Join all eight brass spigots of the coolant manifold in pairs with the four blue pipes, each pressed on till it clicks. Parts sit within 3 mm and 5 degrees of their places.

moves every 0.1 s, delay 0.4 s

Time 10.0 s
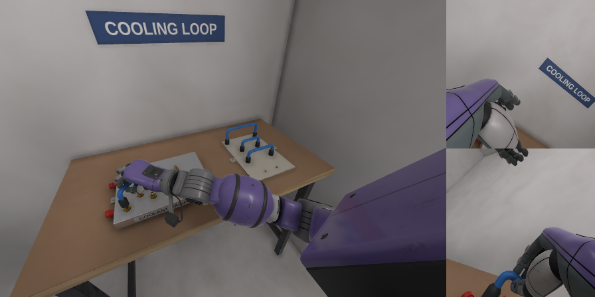C535 R434588328429567523435426517007t515537624i520559626m504558625r488556622e556593304 L424534287566525571571510431096t515512623i521394624m504394625r487393622e414591198

hold
hold
R500503500
R501506500
R501510500
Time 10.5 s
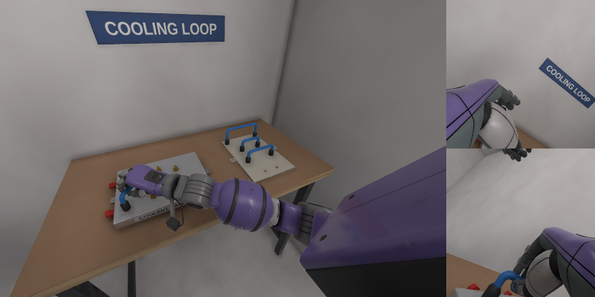C535 R434592328429566523436425517007t515537624i520559626m504558625r488556622e556594302 L424534287566525571571510431096t515512623i521394624m504394625r487393622e413591198

R502515500
R502519500t499513495i500486495m501493497
R502522500t502514495i500487496m501494498
R501521500
R500519500t502512495r501495498
R499511500
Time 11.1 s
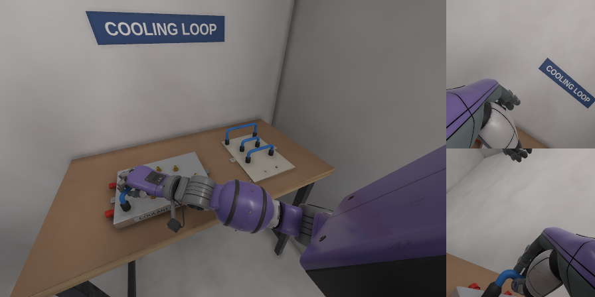C535 R434593328428565523437424516007t515539623i520562626m504560625r487558622e556595302 L424534287566525571571510431096t515512623i521394624m504394625r487393622e413591198

R498503501r501494498
R497498501r500495498
R497495501
R498496500t501514494i499488496m500494498r500498499
R499497500t501516493i499490496m500496498r500501500
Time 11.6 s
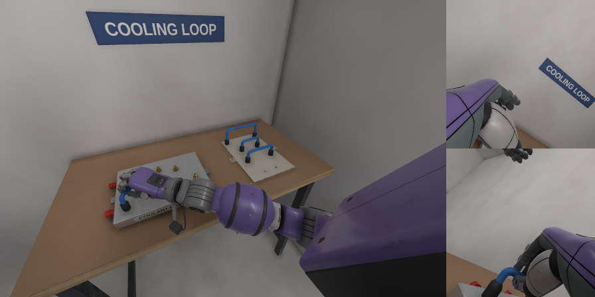C535 R435593328427564524438423515006t516543622i521565627m504564626r488561623e557595301 L424534287566525571571510431096t515512623i521394624m504394625r487393622e413592199

Rt501517493m500497499r500499500
hold
Rt501514495i500494498m500498499r500499500
R499499500t500505499i500498500m500499500r500501500
R499500500t500499500i500501500m500501500
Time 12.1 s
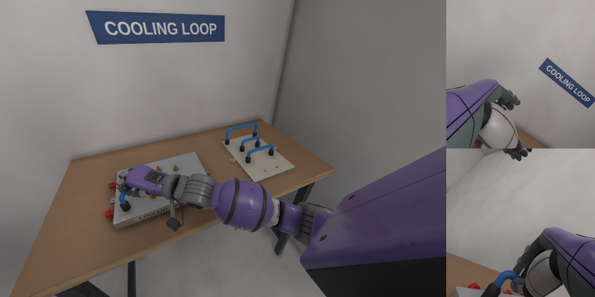C535 R434592328429567523435426517006t516539623i521560626m504559625r488557621e556594302 L424534287566525571571510431096t515512623i521394624m504394625r487393622e413591198

Rt500499500i500502500r500503500
Rt500499500i500502500m500502500r500503500
Rt500498500i500503500m500503500r500504500
Rt500497500i500503500m500504500r500504500
Rt500497499
hold
R501500500t500498500i500501500r500502500
R505495499t500494501i500503500m500504500r500505500
R510489498t500494501
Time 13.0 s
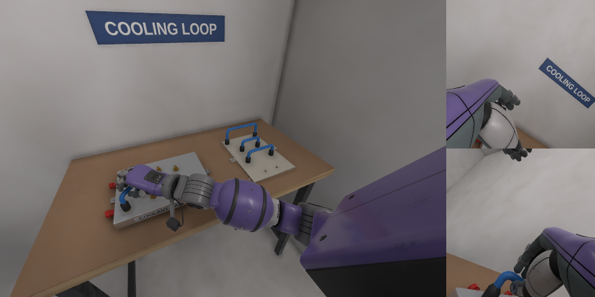C535 R434592328429567523435426517014t515534624i521563626m504563625r488561621e556594302 L424534287566525571571510431096t515512623i521394624m504394625r487393622e413591198

R519485500t500495501
R528485506500502500500r500502501
R538487513500505501500
R544492519500508501500
R546496522500510500500
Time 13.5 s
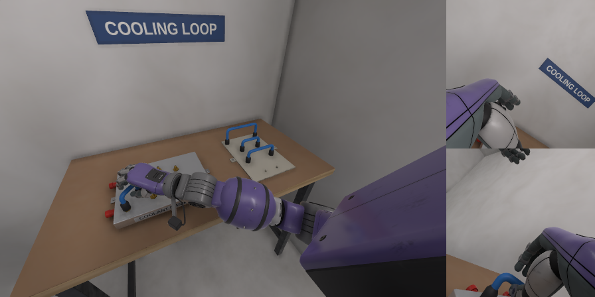C535 R436590327429567523436425517023t515529624i521567626m504567625r488566621e558593303 L424534287566525571571510431096t515512623i521394624m504394625r487393622e414591198

R548497524500512500500
R548498524500513500500
R549499525500513500500
R547500525500513500500
R548500525500513501500
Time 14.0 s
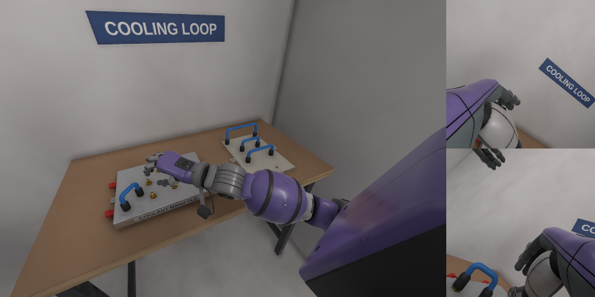C535 R456584334431566530438425523027t515526624i521567626m504568626r487569622e575588300 L424534287566525571571510431096t515512623i521394624m504394625r487393622e413591198

R548501525500513501500
R548501525499513500500
R549501526499514500500
R548501525500514500500
R549502525500514500500
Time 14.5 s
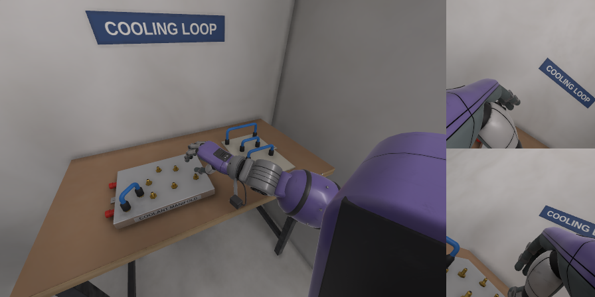C535 R481583347439566544445425536027t515526624i521567626m504568626r487569622e591585288 L424534287566525571571510431096t515512623i521394624m504394625r487393622e414591198

R549503525500513500500
R547503525500513500500
R548504526500513500500
R547505525500513500500
R546506524500513500500e502500490
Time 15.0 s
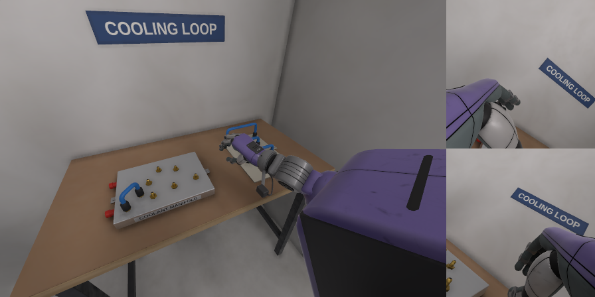C535 R507583360450566557456425549027t515526624i521567626m504568626r487569622e599582276 L424534287566525571571510431096t515512623i521394624m504394625r487393622e414591198

R540506521500510500500
R535508520500508500500
R526510517500505500500
R518512515
R507511511500501500500
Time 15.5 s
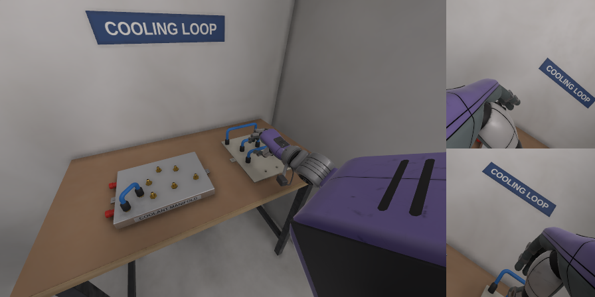C535 R532585373464566566468425557027t515526624i521567626m504568626r487569622e602581269 L424534287566525571571510431096t515512623i521394624m504394625r487393622e414591198

R501509507
R499505503
hold
R499501500
hold
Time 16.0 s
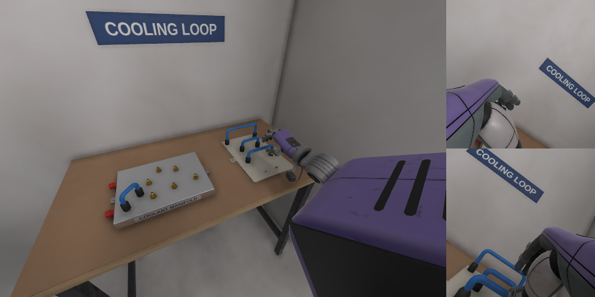C535 R544591382469566569473425560027t515526624i521567626m504568626r487569622e602581270 L424534287566525571571510431096t515512623i521394624m504394625r487393622e414592198

hold
R499503503
R496508506
R495511509
R495513510
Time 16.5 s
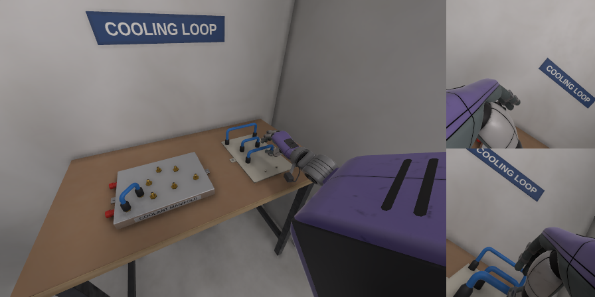C535 R544592383469566569473425560027t515526624i521567626m504568626r487569622e601582270 L424534287566525571571510431096t515512623i521394624m504394625r487393622e414592198

R496512509
R497510507t500503500i500497500m500497500r500497500
R498507504t500506500i500494500m500495500r500494500
R499504502m500495500
Rt500505500i500494500m500494500r500494500
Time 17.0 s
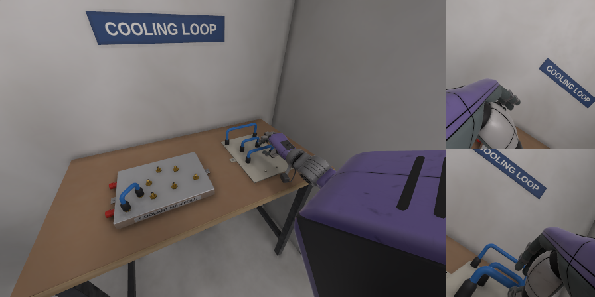C535 R542596386469566569473425560027t515526624i521567626m504568626r487569622e599584273 L424534287566525571571510431096t515512623i521394624m504394625r487393622e414592198

Rt500504500i500494500m500494500r500494500
R500500500t500504500i500494500m500494500r500494500
Rt500504500i500499500m500499500r500494499
Rt500503499i500496499m500498499
Rt501510496i500493497m500497498r500498499
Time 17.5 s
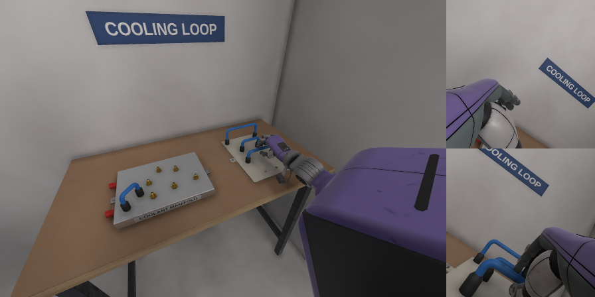C535 R541599388469566569473425560015t515532624i521561626m504563626r487562622e597586275 L424534287566525571571510431096t515512623i521394624m504394625r487393622e414592198

Rt501517494i500488496m500494498r501497499
Rt502519493i499488495m500494497
R500500500
R500495500
R500488500
R496478499500499501500m501495498r500497499
R490472496501497501500
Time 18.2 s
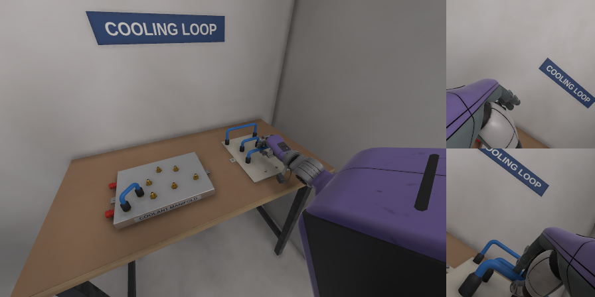C535 R541599388469566569473425560008t515535624i521558626m504558625r488558622e597586275 L424534287566525571571510431096t515512623i521394624m504394625r487393622e414592198

R478473491501493500500
R467476486500488499500
R461480484500483499500
R460484483501481500500
R459488483501480500500
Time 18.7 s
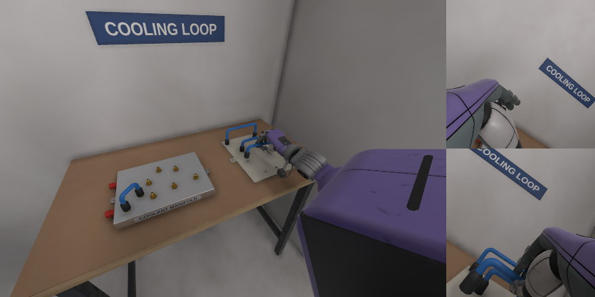C535 R539592387467565568472424559008t516535624i520558625m504558625r488556622e599582276 L424534287566525571571510431096t515512623i521394624m504394625r487393622e414592198

R458490483500480500500
R458493483500480500500
R457495483501480500500
R457497483501480500500t500518493i500488496
R459498484500481500500
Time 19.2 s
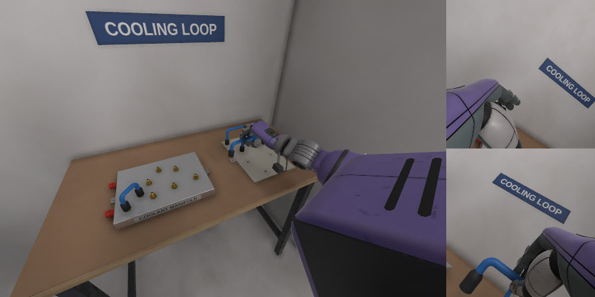C535 R519582379450565557456424548008t516535624i520558625m504558625r488556622e604568286 L424534287566525571571510431096t515512623i521394624m504394625r487393622e414592198

R463498486500484500500
R468499489500486500500e483490523
R471500489501486500500e483499518
R470500488501486499500e480506517
R466500486500484499500e477510517
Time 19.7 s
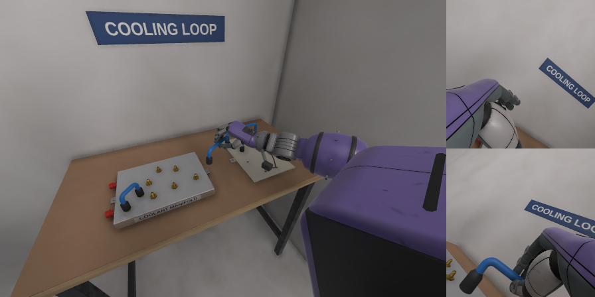C535 R496580369433565537442424529008t516535624i521558626m504558625r488556622e600554302 L424534287566525571571510431096t515512623i521394624m504394625r487393622e414592198

R461501485500483500500
R458501485500482500500
R457501484501481500500
R456501483501480500500
R456502483501482499500
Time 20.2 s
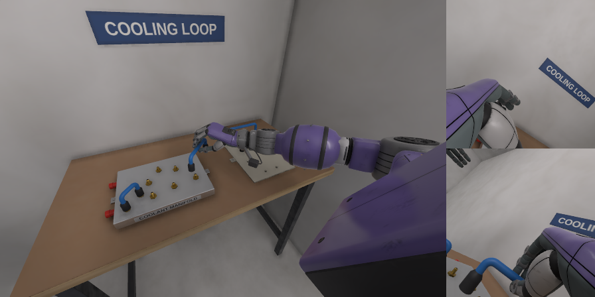C535 R479579363427565519436424512008t516535624i521558626m504558625r488556622e590554312 L424534287565525571571510431096t515512623i521394624m504394625r487393622e413591198

R459503484500486499500
R466505487500491500500
R475509490500495500500
R485511494
R493511497
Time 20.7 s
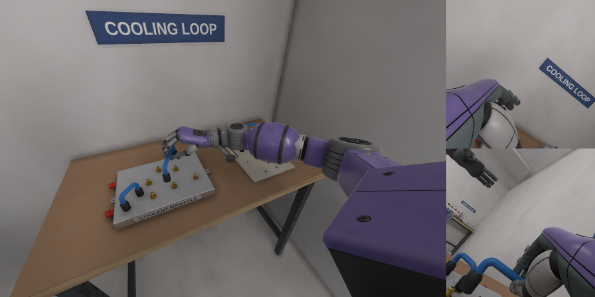C535 R457581353425565494435425489008t516535624i521558626m504558625r488556622e569560322 L424534287565525571571510431096t515512623i521394624m504394625r487393622e413591198

R499509499
hold
Rt499518494m500496499
hold
hold
